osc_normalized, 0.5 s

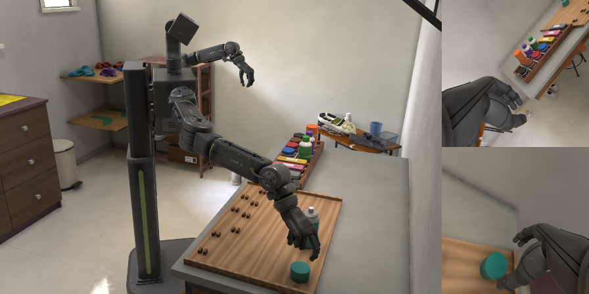R 329 -819 100, 0 0 -100, 50 -87 0, 66, tips 12 0 105, 20 78 105, 5 79 105, -8 34 55, -18 33 50. L 429 330 273, 0 0 -100, -71 71 0, 15, tips 13 -25 105, 20 -53 105, 5 -54 105, -9 -34 55, -18 -33 50. Base. Camera -16 -1639 734, 15 92 -37, 99 -16 0

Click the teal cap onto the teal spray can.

[0.000, 0.005, -0.029, 0.000, 0.000, 0.000, -0.63, 0.000, 0.000, 0.000, 0.000, 0.000, 0.000, 0.000, 0.000, 0.000, 0.000, 0.000, 0.000, 0.000, 0.000, 0.000, 0.000, 0.000, 0.000, 0.000, 0.000, 0.000, 0.62, 0.000, 0.000, 0.000, 0.000, 0.000, 0.000, 0.000, 0.000, 0.000, 0.000, 0.000, 0.000, 0.000, 0.000, 0.000, 0.000, 0.000, 0.000]
